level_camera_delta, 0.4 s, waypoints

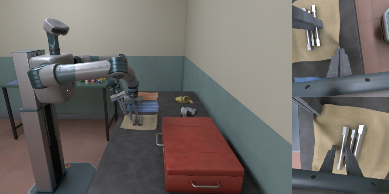R -92 600 1324, 0 100 0, 100 0 -6, 26. L -163 604 1427, 34 88 -32, -93 37 4, 2. Base. Camera 625, 0 31 95, 100 1 0

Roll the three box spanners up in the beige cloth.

R499508500500500500499 L500500500500500500501 B500500500
